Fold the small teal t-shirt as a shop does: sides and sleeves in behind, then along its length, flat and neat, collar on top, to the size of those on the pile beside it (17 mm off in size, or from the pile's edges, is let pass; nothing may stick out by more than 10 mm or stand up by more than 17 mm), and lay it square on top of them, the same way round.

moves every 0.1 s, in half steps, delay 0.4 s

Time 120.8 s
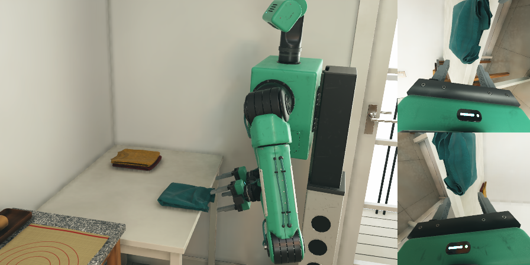C519 R525689633409537521465407509068e576649712 L517689599409536521535593491068e563666495

R491516500503500508500 L492516503503500508500
R496510500 L496508500
L500502500
hold
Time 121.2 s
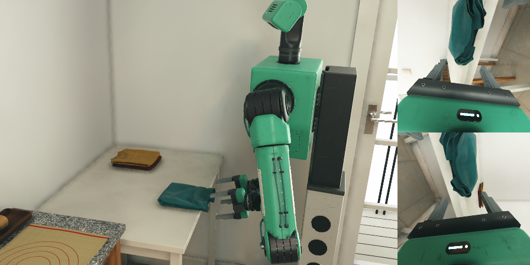C519 R524695632406527522474404506084e578653708 L516695600406527522526596494084e561666496

hold
R494498499 L494498499
R486498502 L486498502
R480498503 L476500503
R478500504 L472500506
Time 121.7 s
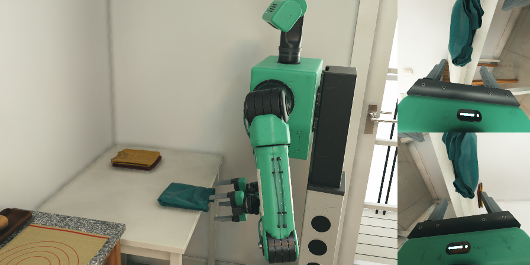C519 R523697632406525522476403506084e577653707 L515697600406524522524597495084e560667497

R476498503 L470498505
R477498502 L470496505
R481498502 L474498502
R486498502e486496502 L481498502
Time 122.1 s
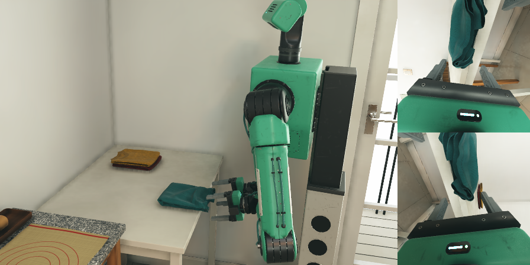C519 R520697633406525522476403506084e576653707 L512697601406524522524597495084e559667498

R493498501 L491498500499500502500
hold
hold
R501498498500500500486 L500498500500500500486
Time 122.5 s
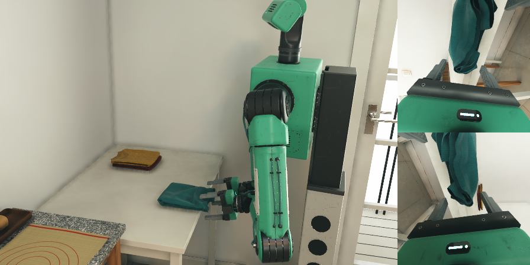C519 R515697634406525522476403506084e574652708 L505697602406524522524597495084e556668499

hold
hold
hold
R503498499500500500486 L503500499500500500486
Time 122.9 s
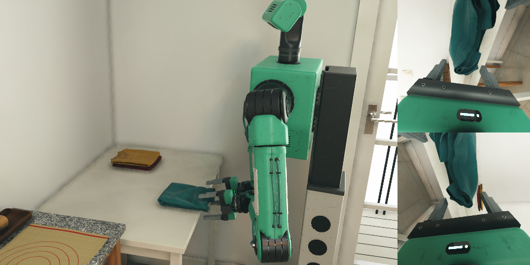C519 R514697634406525522476403506076e573652708 L505696602405524522523597494084e555668499

hold
R500500500500500500488 L501498498500500500488
R500500500 L501498498
hold
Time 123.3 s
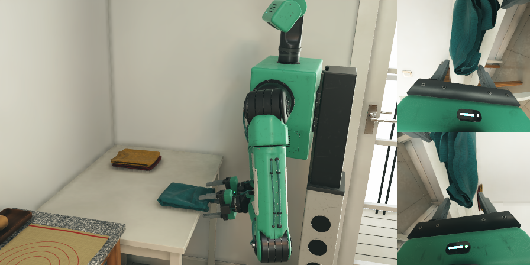C519 R514697634406525522476403506056e573652708 L505697602405524522523597494056e555668499

R503498499500500500489 L501500498500500500490
hold
R501498498 L501498498500500500497
hold
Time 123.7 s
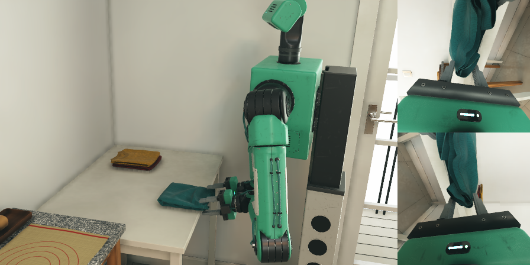C519 R514697634406525522476403506044e573652708 L505697602405524522524597494044e555668499

hold
hold
hold
hold
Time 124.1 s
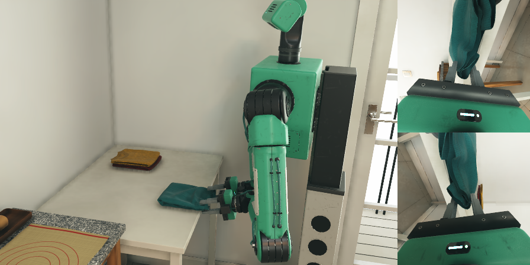C519 R514697634406525522476403506033e573652708 L505696602405524522524597494031e555668499

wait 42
R503498499499500502490 L503498499502500501490
L503498499502500501490
L501500498500500500490
hold
L500498500500500500503
hold
hold
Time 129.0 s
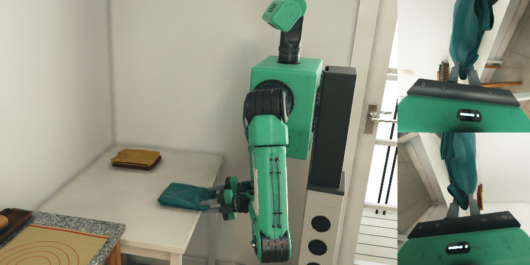C519 R514697634406524522476403506023e573652708 L505696602405524522523597495020e555668499

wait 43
R501500498502500501490 L503500499500500500490
hold
hold
L501498498
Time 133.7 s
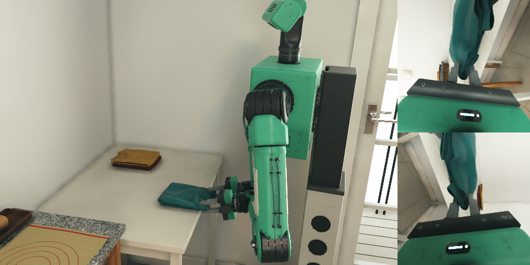C519 R514697634406524522476403506023e573652708 L505696602405524522524597495023e555668499

R500498500500500500493 L501498498500500500493
R500498500500500500493 L501498498500500500493
hold
hold
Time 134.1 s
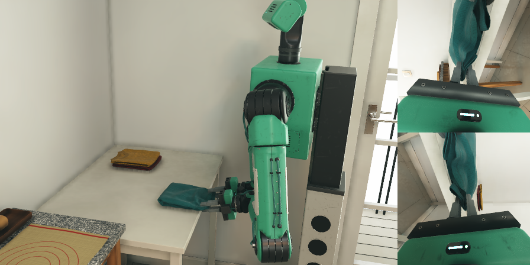C519 R514697634405524522477403506013e573652708 L505697602405524522524597494013e555668499

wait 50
R501492498 L501492498
R501484498501500498500 L501484498
R501476498499500497500 L501478498
R500474500 L500474500499500497500
R500470500499500497500 L500470500e496500498
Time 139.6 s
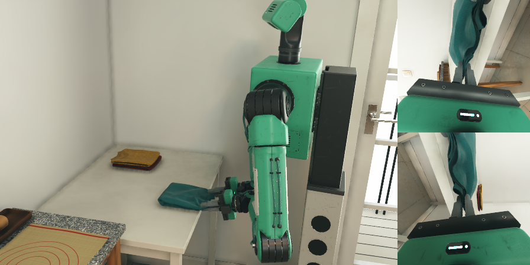C519 R514696634405524522477403506007e573652708 L505696602406524522524597494007e555668499

R499466502500500496500 L500466500500500496500e496500498
R496462500498500490500 L496462500498500490500
R491458500497500485500 L493458501497500485500
R486454502495500479500e482480518 L487454503495500479500
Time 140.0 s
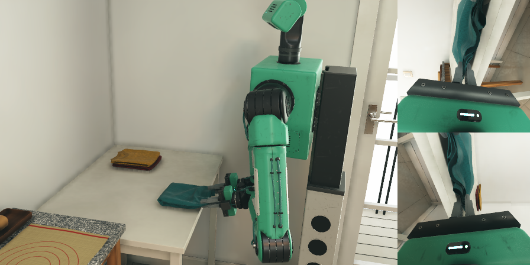C519 R514691634406526522475403506007e573651710 L504691602406526522525597494007e556668498

R482450504494500477500e475476519 L485450503494500477500
R478448504495500475500 L480448503495500475500
R475450505496500473500 L478450504494500472500
R470450505494500472500 L472448506494498472500
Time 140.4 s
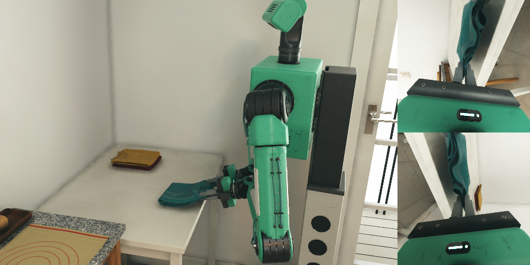C519 R512683634409536521465407509007e571648713 L503683603409536521535593492007e556668499

R465448507492500471500 L465448507494498472500e477516562
R458446508493500470500 L460448509492500471500
R454448510495500470500 L454448510494500472500
R453450509495500475500e445464506 L453450509495500475500
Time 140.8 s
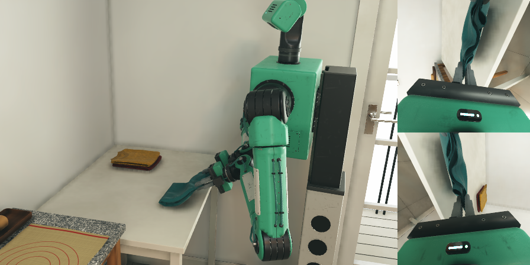C519 R507674636417552519449415512007e567644716 L498673604417552519551585488007e556669503

R453456509496500478500 L453456509496500478500
R448460509496500482500 L450458510496500482500
R446464509497500485500 L448464509497500485500
R448468509497500487500 L448468509497500489500
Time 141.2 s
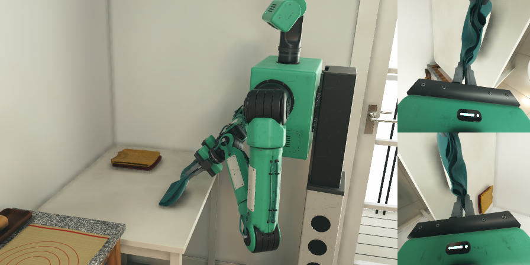C519 R496662638431570516431429516007e555636718 L488662606431570516568571484007e549673523

R450470510498500490500 L451470509498500490500
R457472510499500493500 L458472508499500493500
R465472507498500495500 L467474508498500495500
R473476504 L475476505
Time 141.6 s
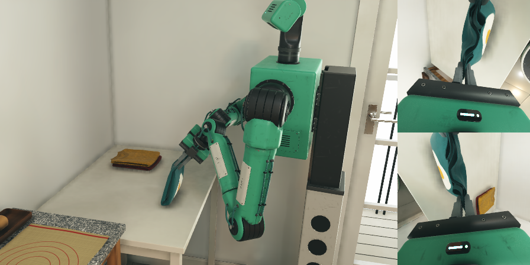C519 R485655641440579514423438518007e547630718 L477654609439578514576562482007e538673537

R479476503 L480474503
R483478503501500498500 L484478501501500498500
R486480502 L487480500
R489482499 L488482501
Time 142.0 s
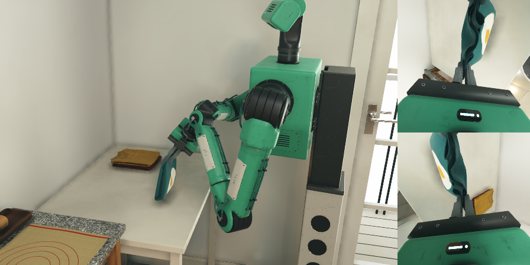C519 R477649642443581513421442518007e542626718 L469649611443581513579558481007e530671546

R493484501 L493484501
R496486500498500499500 L496486500
R498490499 L498488499498500499500
R499492497
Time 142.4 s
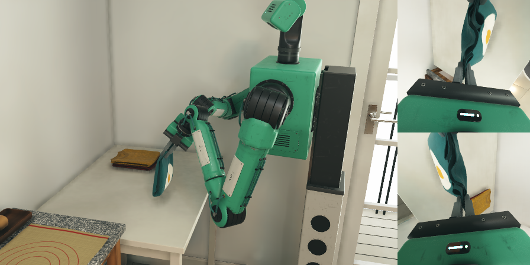C519 R473646643444582513420442518007e539624718 L466645611444582514580558482007e526669549

R501496498
hold
hold
hold
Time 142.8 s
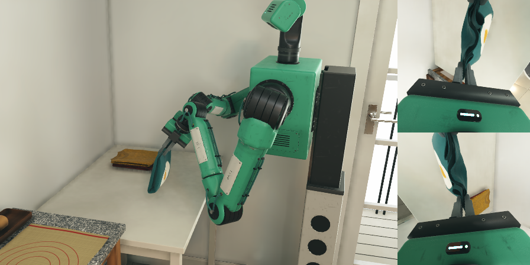C519 R472644643444582513420443519007e538623718 L465643612444582513580557481007e524668551

hold
hold
R502498496
hold
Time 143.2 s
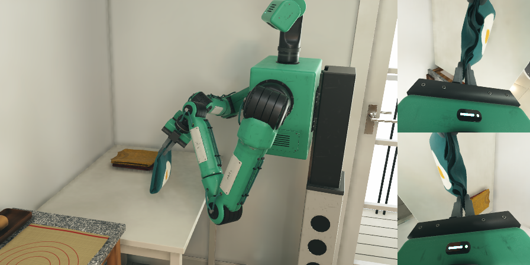C519 R473644643444582513420443519007e539623718 L465643612444582513580557481007e524668551

hold
hold
hold
hold
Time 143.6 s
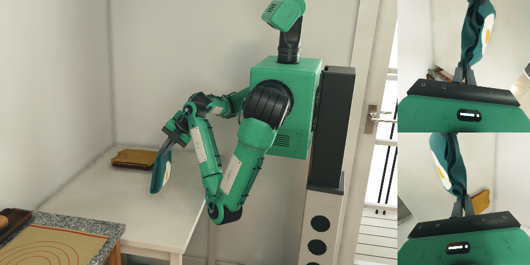C519 R473644643444582513420443519007e538623717 L465643612444582513580557481007e524668551

hold
hold
hold
hold
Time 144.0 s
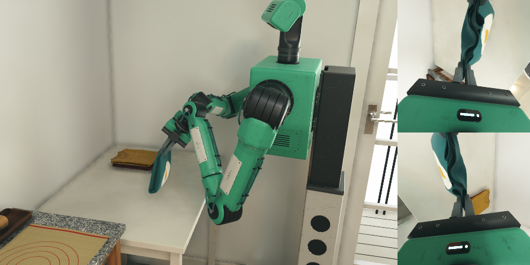C519 R473644643444582513420443519007e538623717 L465643612444582513580557481007e524668551

hold
hold
hold
hold
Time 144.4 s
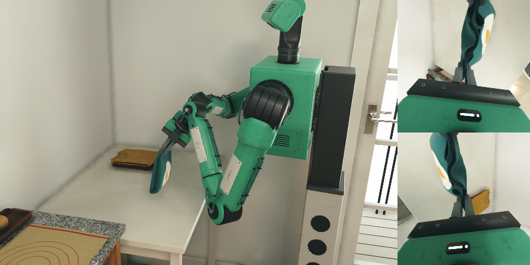C519 R473644643444582513420443519007e538623717 L465643612444582513580557481007e524668551

hold
hold
hold
hold
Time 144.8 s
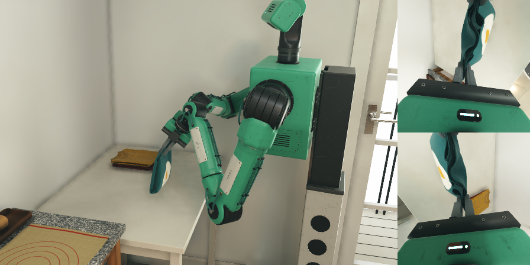C519 R473644643444582513420443519007e538623717 L465643612444582513580557481007e524668551

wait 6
Re504514493
Re514546476
Re525572459
Re531580448
Re530578441
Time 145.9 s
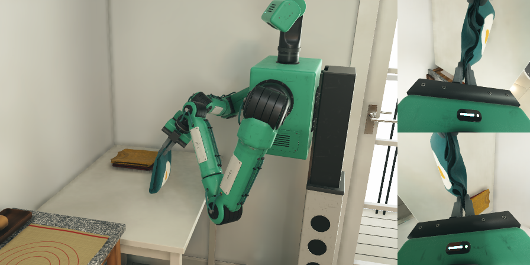C519 R473644643444582513420443519007e538623717 L465643612444582513580557481007e524668551

Re530574437
Re528570431
Re528566427
Re528562422
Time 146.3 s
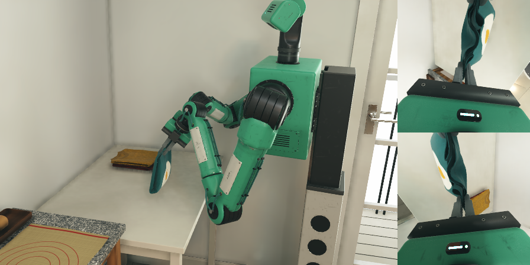C519 R473643643445582512420443518007e544640707 L465643612444582513580557481007e524668551

Re529556416
Re522542430
hold
hold
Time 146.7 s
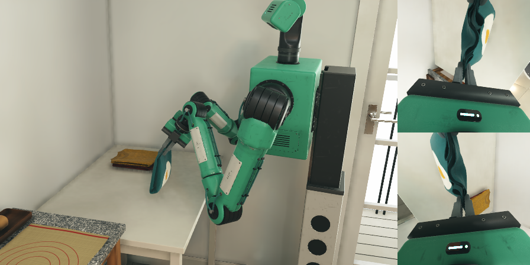C519 R472643643444582512420443518007e551654692 L465643612444582513580557481007e524668551

hold
hold
R503498499
R503496499 L504496497
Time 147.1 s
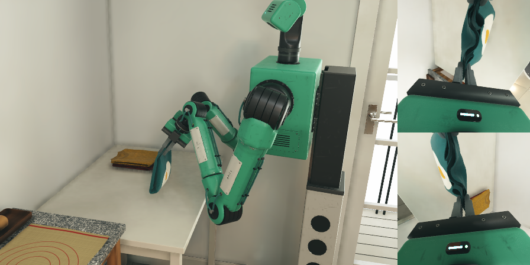C519 R473643643444582513420443518007e554659683 L465643611444582513580557481007e524668551

R503488499e500492496 L503488499e500490500
R501474498e500476496 L501474498e500474500
R501458498e498460499 L501458498e497460501
R504448497e491454500 L504446497e495454504
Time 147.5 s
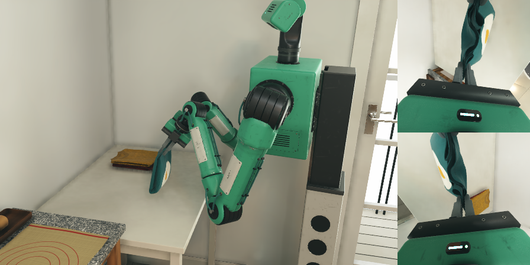C519 R472643643444582513420443518007e554659683 L465643612444582513580557481007e524668551

R503446499e492454498 L503446499e495454506
R501452498e495456497 L501452498e496456503
R501456498e498456499 L501458498e498456499
R502456496e500456500 L501456498e500456500
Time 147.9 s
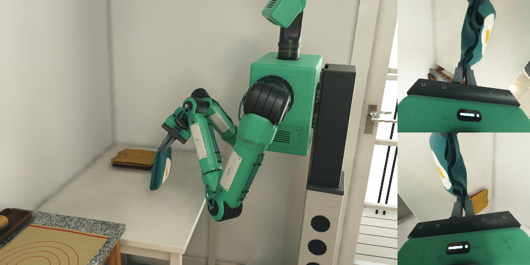C519 R472637643444582513420443518007e553652683 L465637611444582513580557481007e524661552

R503464499e505458503 L503464499e505458496
R503478499e508470502 L503478499e506470492
hold
hold
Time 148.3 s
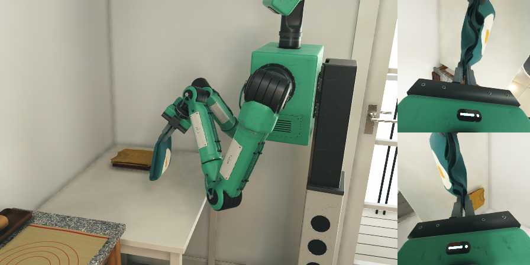C519 R472627643444582513420443518007e552643683 L465627611444582513580557481007e523652552

hold
hold
hold
hold
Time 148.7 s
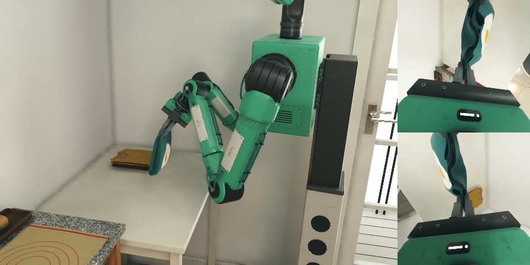C519 R473624643444582513420443518007e554640683 L465623611444582513580557481007e524648551

hold
hold
hold
hold
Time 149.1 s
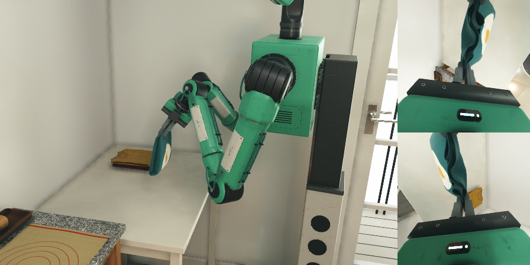C519 R473624643444582513420443518007e554640683 L465623611444582513580557481007e524648551

hold
hold
hold
hold
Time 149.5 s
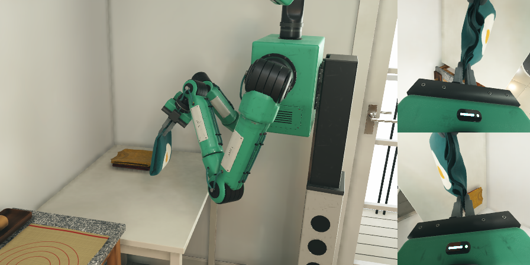C519 R473624643444582513420443518007e554640683 L465623611444582513580557481007e524648551

hold
hold
hold
R501510498501500503500 L503510499501500503500
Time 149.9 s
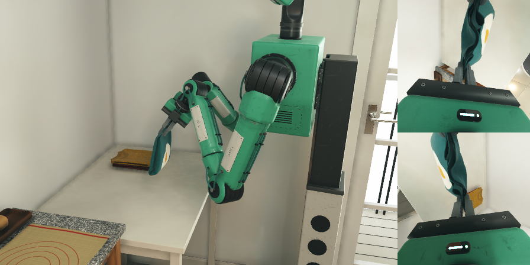C519 R473624643444582513420443518007e554639683 L465623611444582513580557481007e524648551

R501524498502500505500 L503524499502498505500
R503536499502500505500 L504536497502498505500
R503540499501500507500 L504538497504500506500
R501538498501500507500 L504538497503500508500
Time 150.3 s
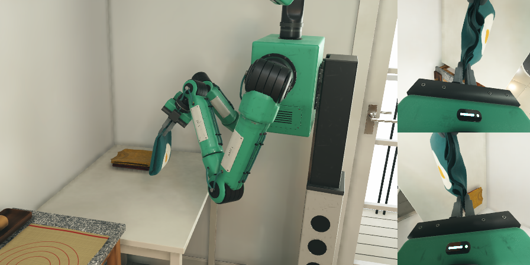C519 R472624643444582513420443518007e554639683 L465623612444582513580557481007e524648551

R501530498502500505500 L501530498
R501516498 L501516498501500503500
R503504499501500503500
R503498499
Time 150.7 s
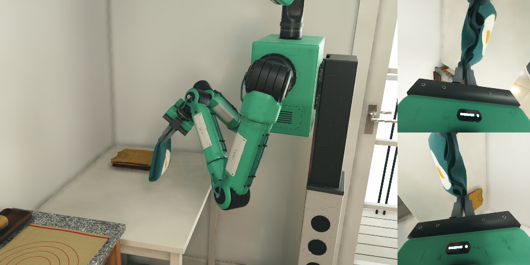C519 R472633643440579514423438518007e562642685 L465632611440578514577562483007e530651543

R503498499500500500500 L503498499
hold
hold
hold
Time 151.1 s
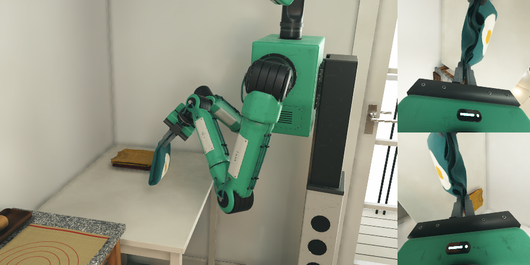C519 R472635643439578514424437517007e564642686 L465634611439578514576563483007e531651541

Le458492476
Le416484453
Le397474443
L500500496e398466448
Le401458452
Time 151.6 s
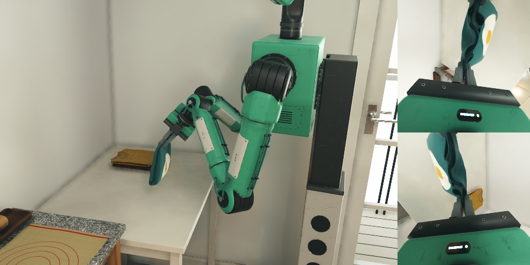C519 R472635643439578514424437517007e565642686 L465634611439578514576563483007e531651541

Le403452457
L501498498e406446464
Le411442468
L501500498e414438474
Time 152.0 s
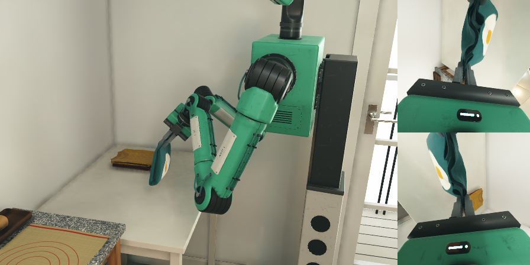C519 R472635643439578514424437517007e564642686 L465634611438577514576563483007e508644528

L502500496500500500500e417432478
Le421428482
Le426424487
Le429422493
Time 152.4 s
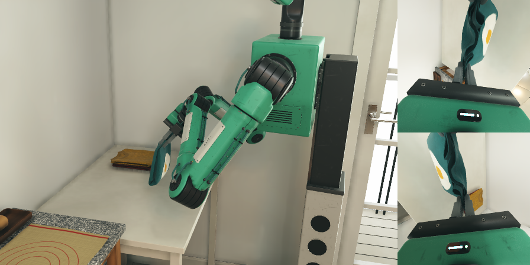C519 R472635643439578514424437517007e565642686 L465634612438577515576563483007e489633521

L501498498e434418498
Le439414500
Le444412505
L501498498498500499500e447410511
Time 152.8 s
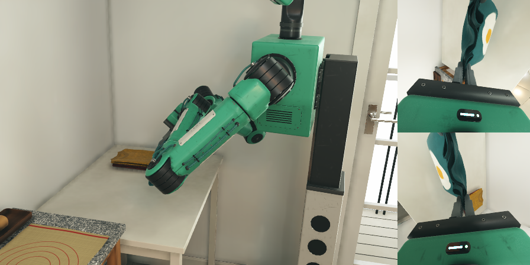C519 R472635643439578514424437517007e565642686 L465634611438577515575564483007e477621519

Le452408516
Le456404520
L503498499e461404523
Le467402526
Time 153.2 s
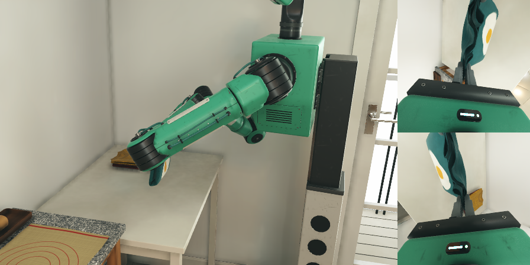C519 R472635643439578514424437517007e565642686 L465634611438577514575564483007e461599519

L501496498e473398531
L501496498e482418527
Le493462514
hold
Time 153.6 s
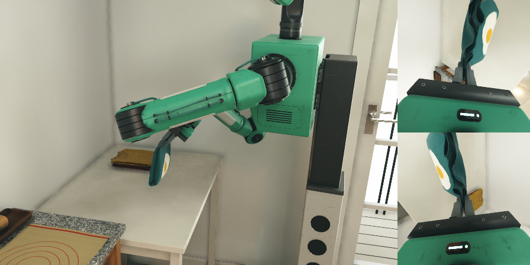C519 R472635643439578514424437517007e565642686 L465634611438577514575563483007e453579524

hold
L501498498500498500500
hold
L503498499500500500500
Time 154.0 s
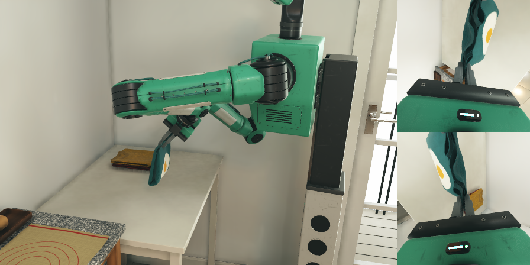C519 R472635643439578514424437517007e565642686 L465634611439578514576563483007e450568528

hold
hold
hold
hold
hold
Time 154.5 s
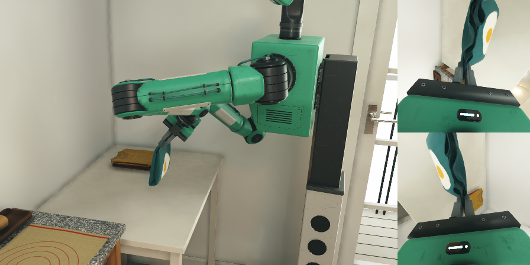C519 R472635643439578514424437517007e565642686 L465634611439578514576563483007e450569528

R504498506500498500500 L505498507500498500500
R505498516500496500500 L511498514500494500500
R506498523500494500500 L515498523500492500500
R507498526501492498500 L518498527501492498500
R509498531499490497500 L519498530501492498500e504508545
R508498533499490497500 L520498531499490497500e504506549
R509498536499490497500 L522498536498490499500
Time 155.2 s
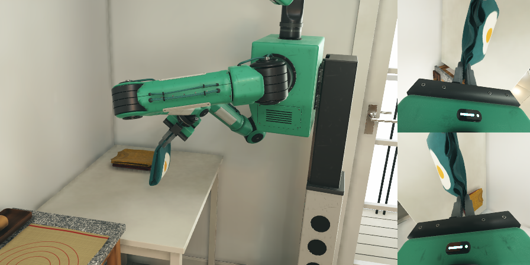C519 R473635645439578513424437516007e566642688 L466634612438578513576563485007e450569530

R510498537501488498500 L524498537501488498500
R510498539501488498500 L524498537501488498500
R510498537499488497500 L522498536501488498500
R509498536499488497500 L520498535501490498500e510494555
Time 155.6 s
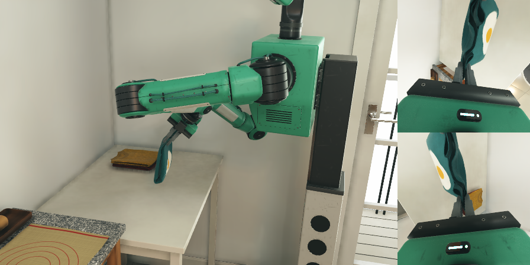C519 R474635651439579509422438511007e569640694 L469634619439579509578562490007e451571539

R510498534501490498500 L520498531501490498500e510476559
R509500531501490498500 L519498530501490498500e508464556
R509498527500492500500 L519498525501490498500e509464552
R507498522500492500500 L514496521500492500500e510472543
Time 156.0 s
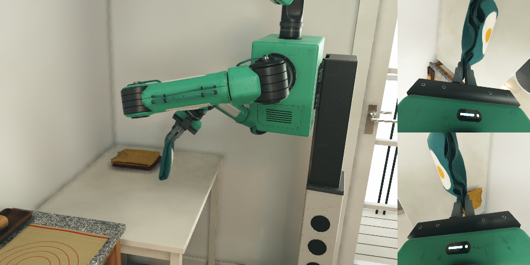C519 R476635660440580503420440504007e576635705 L474634628440580503580560497007e454574553

R505496516500494500500 L512498515498494499500e507480530
R503498508 L507498508e503490515
Le502496505
hold
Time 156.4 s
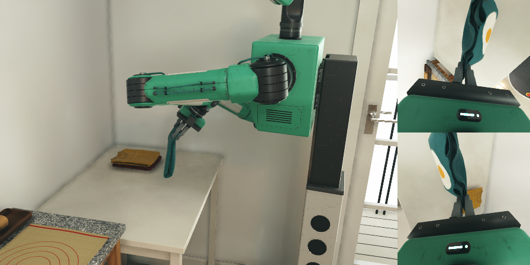C519 R477635667441581499419441499007e581632710 L478634634441580499580560503007e456568564

hold
hold
hold
Re496504494
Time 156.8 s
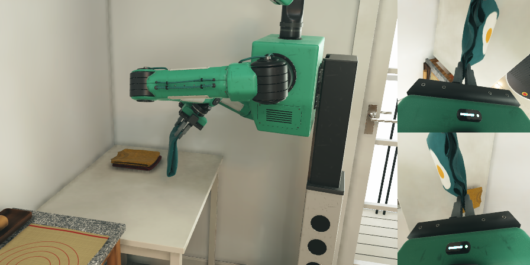C519 R478635669441581498419441497007e582631712 L479634636441581497581559504007e456566567

Re498522472
Re500542444
Re500550426
Re498548420
